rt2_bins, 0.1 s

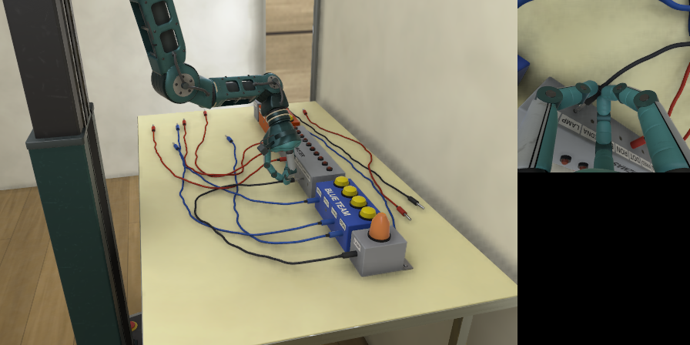R 401 47 827, 5 1 -100, -23 97 -1, 4, tips 0 -17 152, 5 3 150, -7 4 149. Base. Camera 90 -1057 1417, 19 87 -45, 98 -22 -1

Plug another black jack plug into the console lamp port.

0 131 127 128 128 128 128 240 128 128 128 128 128 128 128 128 128 128 128 128
